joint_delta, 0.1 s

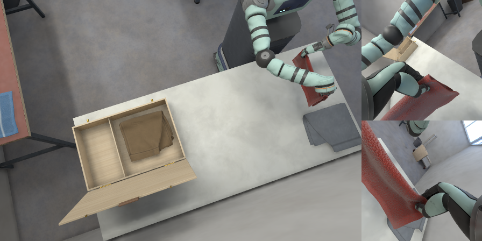R joints 89 34 -49 62 123 -89 -25, 619 -32 1061, 20 -1 -98, -1 100 -1, 1, tips 15 38 102, 17 52 106, 4 49 105. L joints 71 24 -31 113 117 -116 37, 384 -34 1062, 0 0 -100, -1 100 0, 0, tips 15 -32 104, 18 -45 106, 5 -41 104. Torso joints 235. Base. Camera 753 -863 2243, -19 7 -98, 31 95 1

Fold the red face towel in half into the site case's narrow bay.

R500500500500500501500499t503530481i499472485m500486493 L501500499500500500501500t504462476i496531482m500511493 B500479500
